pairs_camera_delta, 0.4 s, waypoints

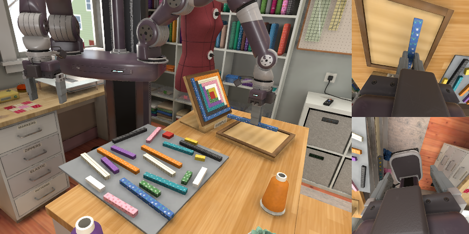R -425 -65 743, -5 91 41, -99 -10 11, 94. L 298 12 834, -3 92 38, -65 28 -71, 15. Base. Camera 1130, 5 -91 -41

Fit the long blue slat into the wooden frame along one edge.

R: position x=+0 y=+1 z=+0 rotation rx=+0.1 ry=+0.0 rz=+0.1 | L: position x=+73 y=-6 z=+62 rotation rx=+0.2 ry=+0.4 rz=-0.3 grip=-15 | base forward=+0 left=+0 turn_left=+0.0
